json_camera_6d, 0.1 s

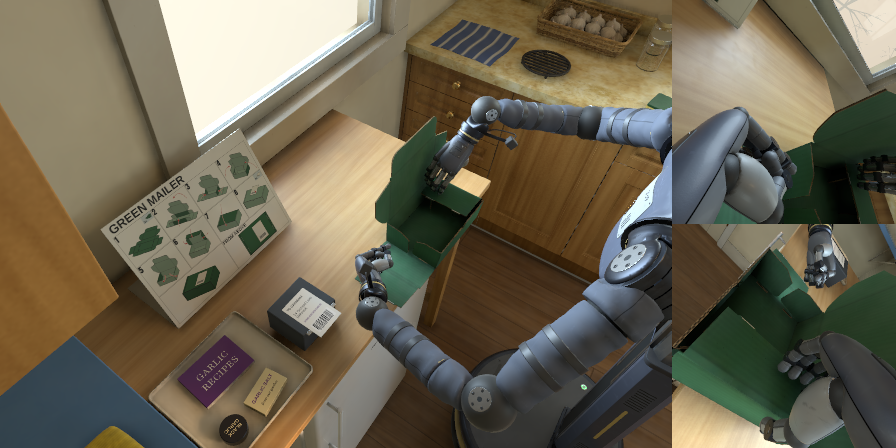R 305 -115 1389, -13 53 84, -64 60 -48, 53, tips 15 13 124, 21 81 125, 4 81 125, -13 82 122, -28 84 109. L 129 61 1254, 66 -50 56, 73 24 -64, 0, tips 21 -44 80, 17 -47 124, 6 -43 74, -10 -40 66, -23 -39 59. Base. Camera 1957, 0 -65 -76
{"right": {"position": [0.305, -0.115, 1.389], "rotation": [0.762, 0.593, -0.262, -0.635, 0.603, -0.483], "gripper": 0.053, "thumb": [0.015, 0.013, 0.124], "index": [0.021, 0.081, 0.125], "middle": [0.004, 0.081, 0.125], "ring": [-0.013, 0.082, 0.122], "little": [-0.028, 0.084, 0.109]}, "left": {"position": [0.129, 0.061, 1.254], "rotation": [-0.183, -0.833, -0.522, 0.729, 0.241, -0.640], "gripper": 0.000, "thumb": [0.021, -0.044, 0.080], "index": [0.017, -0.047, 0.124], "middle": [0.006, -0.043, 0.074], "ring": [-0.010, -0.040, 0.066], "little": [-0.023, -0.039, 0.059]}, "base": [0.000, 0.000, 0.000]}

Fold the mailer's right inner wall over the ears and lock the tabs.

{"right": {"position": [0.308, -0.105, 1.406], "rotation": [0.769, 0.581, -0.269, -0.633, 0.631, -0.448], "gripper": 0.056, "thumb": [0.015, 0.013, 0.124], "index": [0.023, 0.086, 0.126], "middle": [0.004, 0.081, 0.125], "ring": [-0.013, 0.081, 0.122], "little": [-0.028, 0.084, 0.109]}, "left": {"position": [0.127, 0.062, 1.256], "rotation": [-0.218, -0.830, -0.513, 0.724, 0.215, -0.656], "gripper": 0.000, "thumb": [0.021, -0.045, 0.081], "index": [0.017, -0.047, 0.124], "middle": [0.006, -0.043, 0.074], "ring": [-0.010, -0.040, 0.066], "little": [-0.022, -0.039, 0.060]}, "base": [0.000, 0.000, 0.000]}
